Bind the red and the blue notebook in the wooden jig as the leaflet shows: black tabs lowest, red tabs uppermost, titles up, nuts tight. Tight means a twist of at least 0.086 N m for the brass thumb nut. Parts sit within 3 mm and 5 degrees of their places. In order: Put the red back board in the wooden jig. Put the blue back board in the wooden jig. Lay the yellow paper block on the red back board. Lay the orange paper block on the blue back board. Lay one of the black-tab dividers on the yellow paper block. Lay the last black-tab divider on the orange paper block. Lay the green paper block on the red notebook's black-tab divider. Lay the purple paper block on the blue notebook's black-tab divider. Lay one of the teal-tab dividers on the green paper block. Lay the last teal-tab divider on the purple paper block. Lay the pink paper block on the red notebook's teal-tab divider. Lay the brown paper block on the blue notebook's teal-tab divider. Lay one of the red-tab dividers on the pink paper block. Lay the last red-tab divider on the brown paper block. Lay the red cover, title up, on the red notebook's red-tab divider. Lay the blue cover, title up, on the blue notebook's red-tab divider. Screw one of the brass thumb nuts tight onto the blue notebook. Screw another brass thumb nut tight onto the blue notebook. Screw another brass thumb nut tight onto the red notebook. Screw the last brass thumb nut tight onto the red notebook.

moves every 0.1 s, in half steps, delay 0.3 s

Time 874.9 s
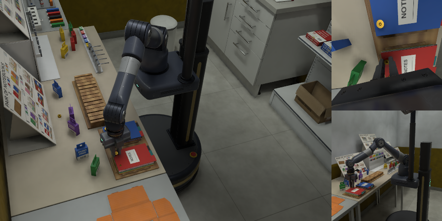C543 R472786488500600500595500530014e489685560

R501500503502502501500
hold
hold
R502500501500498500510
R502500501500498500508
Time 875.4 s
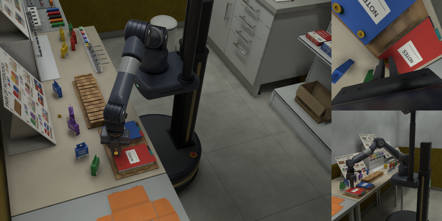C543 R472786488500600500600500499014e489685560

hold
hold
R499498502500492500500
R499498502500450500500
R501498503498406499500
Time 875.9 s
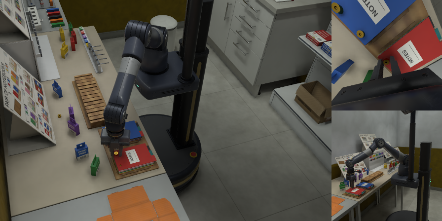C543 R472786488500600500600500499022e489686560

R501498503498384499500
R499498502500380500500
R499498502500380500500
R501498503500378500500
R501498503500378500500
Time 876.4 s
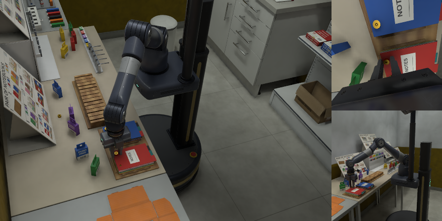C543 R472786488500600500577500563022e489685560

R501498503501380498500
R501498503501382498500
R499498502499380497500
R502498501498380499500
R501498503500378500500
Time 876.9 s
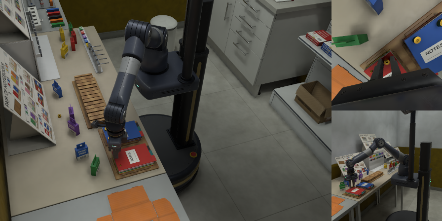C543 R472786488500600500488500599022e489685560

R501498503500378500500
R499500502500380500500
R499500502500382500500
R501498503500382500500
R501498503501380498500
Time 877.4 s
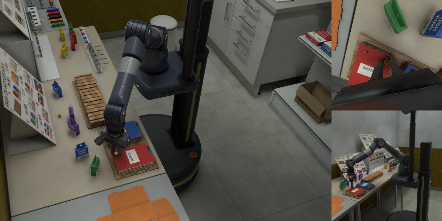C543 R472786488500600500402500520022e489685560

R502498501501380498500
R500498500498378499500
R501498503498380499500
R501498503500380500500
R501498503500382500500
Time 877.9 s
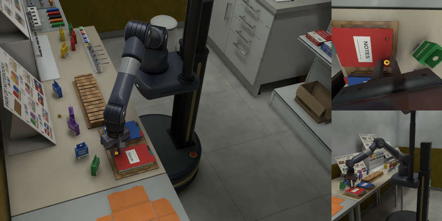C543 R472786488500600501431501428022e489686560

R501498503500380500500
R499498502498378499500
R499498502498378499500
R499498502500390500478
R501498503500432500500
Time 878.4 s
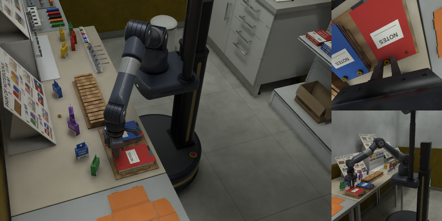C543 R472786488500600500545500411022e489685560

R502500501500474500500
R501498503500496500500
R501498503500508500500
R501500503500550500500
R501500503500594500500
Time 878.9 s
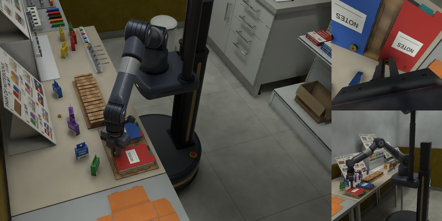C543 R472786488500600500590500456015e489685560

R502500501500616500500
R502500501500620500500
R502500501500620500500
R502500501500622500500
R502500501499622502500
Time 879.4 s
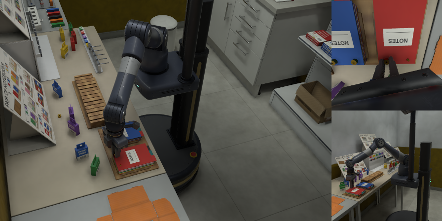C543 R472786488500600500541500409015e489686560

R502500501501620503500
R502500501500618500500
R502500501500618500500
R501500503500620500500
R502500501500622500500
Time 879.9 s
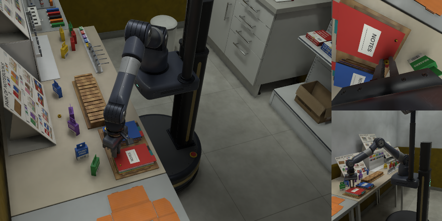C543 R472786488499600500435500424015e489685560

R502500501500620500500
R502500501500620500500
R501500503499620502500
R501500503499620502500
R501500503500620500500
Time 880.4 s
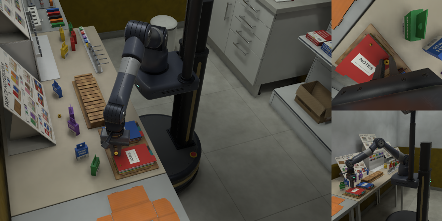C543 R472786488500600500403500525015e489686560

R501500503500620500500
R501500503502622501500
R501500503502620501500
R501500503500620500500
R501500503499622502500
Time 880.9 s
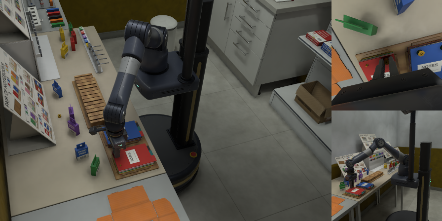C543 R472786488500600500470500595015e489685560

R501500503502618501500
R501500503502620501500
R501500503500620500500
R501500503500612500500
R501500503500570500500
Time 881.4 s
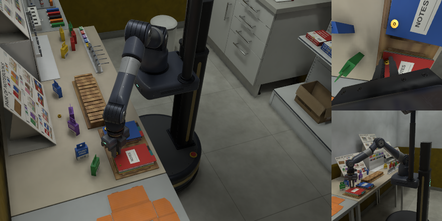C543 R472786488500600500580500560015e489686560

hold
hold
hold
R501500503500500500500
hold
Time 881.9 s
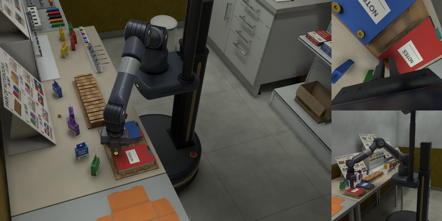C543 R472786488500600500600500499015e489685560

hold
R501500503500500500510
R501500503500500500507
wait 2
R499498502500472500500
R499498502500424500500
R502498501500392500500
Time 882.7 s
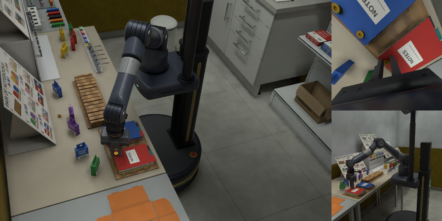C543 R472786488500600500600500499022e489686560

R502498501500382500500
R501498503498380499500
R499498502498380499500
R499498502500378500500
R501498503500378500500
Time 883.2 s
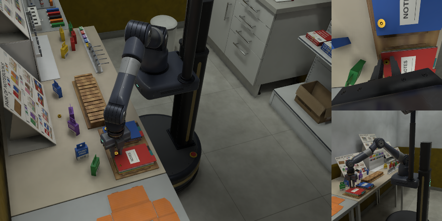C543 R472786488500600500570500571022e489685560

R501498503501380498500
R501498503501380498500
R499500502500378500500
R501498503498380499500
R502498501500380500500
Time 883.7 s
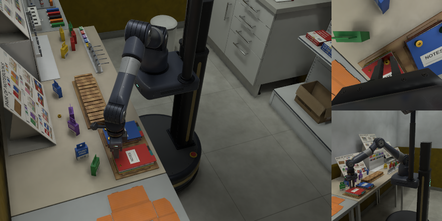C543 R472786488500600500477500597022e489685560

R502498501500380500500
R501500503501382498500
R499498502501380498500
R499498502500380500500
R501498503498382499500
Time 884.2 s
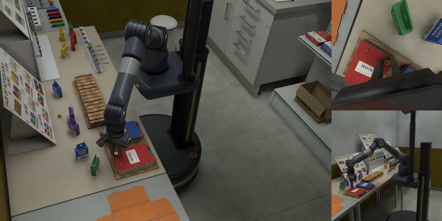C543 R472786488500600500402500521022e489686560

R501498503498380499500
R499498502500380500500
R501498503500378500500
R502498501500380500500
R501498503500378500500
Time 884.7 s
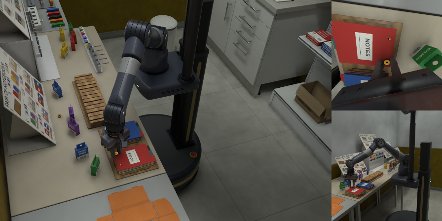C543 R472786488500600500438500421022e489686560

R501500503500378500500
R499498502499380497500
R501498503499382497500
R501498503500406500478
R502498501500456500500
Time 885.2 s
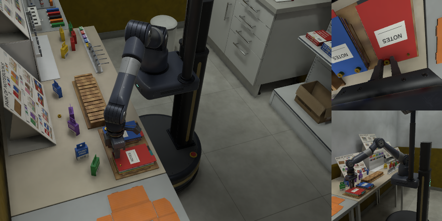C543 R472786488499600500546500411022e489686560

hold
hold
R501498503499526502500
R501498503499574502500
R499498502500608500500
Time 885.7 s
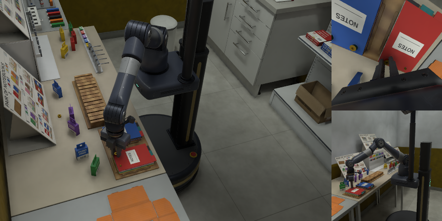C543 R472786488500600500590500456015e489686560

R499498502500620500500
R499498502499620502500
R501498503499620502500
R501500503500622500500
R501500503500620500500
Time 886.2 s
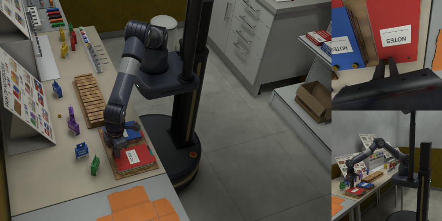C543 R472786488500600500541500409015e489686560

R501500503502620501500
R501500503502620501500
R501500503500620500500
R501500503500620500500
R501500503500620500500
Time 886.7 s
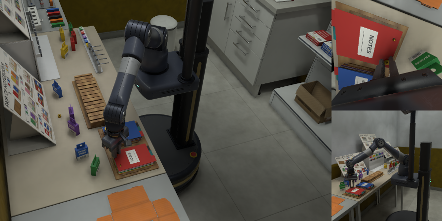C543 R472786488500600500435500424015e489686560

R501500503500620500500
R502500501502620501500
R502500501502620501500
R502500501499620502500
R501500503499622502500
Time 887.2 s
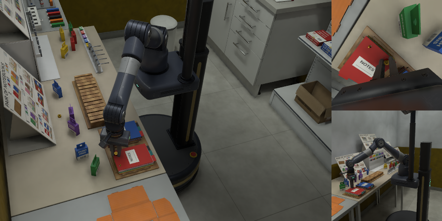C543 R472786488500600500407500536014e489686560

R501500503500622500500
R501500503502622501500
R501500503502620501500
R501500503500620500500
R501500503500620500500
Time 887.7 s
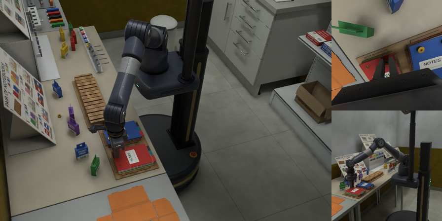C543 R472786488500600500492500600014e489686560

R501500503502622501500
R501500503502620501500
R501500503502624501500
R501500503502596501500
R501500503500546500500
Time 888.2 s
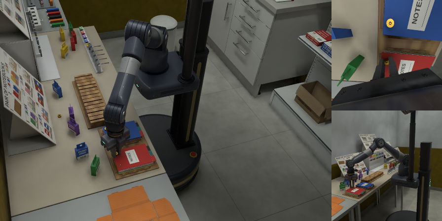C543 R472786488500600500586500551014e489686560

hold
hold
hold
hold
R501500503500500500510
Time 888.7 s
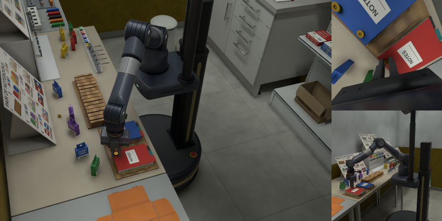C543 R472786488500600500600500499014e489686560

R501500503500500500508
hold
hold
R501500503500474500500
R501500503500426500500
R500500500500390500500
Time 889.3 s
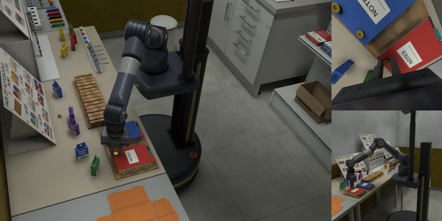C543 R472786488500600500600500499022e489685560

R500500500500378500500
R502500501501380498500
R501500503501380498500
R501500503500378500500
R502500504498378499500
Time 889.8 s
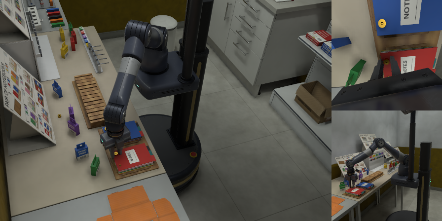C543 R472786488500600500570500571022e489686560

R503500502501380498500
R501500503501380498500
R501500503501380498500
R502500504501380498500
R503500502500378500500
